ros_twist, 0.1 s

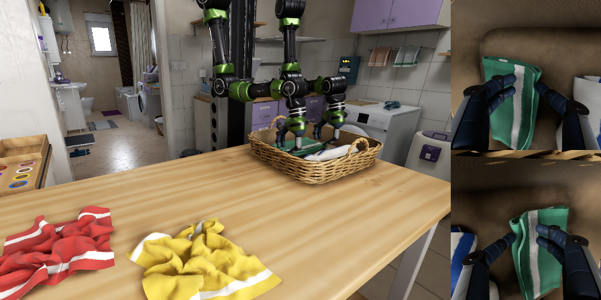R 481 -114 933, -36 1 -93, -93 1 36, 32, tips 0 -25 145, 12 24 147, -12 24 147. L 484 104 934, -36 1 -93, 93 -1 -36, 32, tips 0 25 146, 12 -24 147, -12 -24 147. Base. Camera 1113 -761 1263, -81 47 -36, 50 86 0

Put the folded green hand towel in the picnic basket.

right_twist: {linear: {x: 0.007, y: -0.004, z: 0.006}, angular: {x: -0.03, y: -0.31, z: 0.00}}
right_gripper: {position: 0.033}
right_thumb: {thumb_x: 0.000, thumb_y: 0.000, thumb_z: 0.000}
right_index: {index_x: 0.000, index_y: 0.000, index_z: 0.000}
right_middle: {middle_x: 0.000, middle_y: 0.000, middle_z: 0.000}
left_twist: {linear: {x: 0.007, y: 0.001, z: 0.004}, angular: {x: -0.03, y: -0.32, z: 0.00}}
left_gripper: {position: 0.032}
left_thumb: {thumb_x: 0.000, thumb_y: 0.000, thumb_z: 0.000}
left_index: {index_x: 0.000, index_y: 0.000, index_z: 0.000}
left_middle: {middle_x: 0.000, middle_y: 0.000, middle_z: 0.000}
cmd_vel: {linear: {x: 0.000, y: 0.000}, angular: {z: 0.00}}
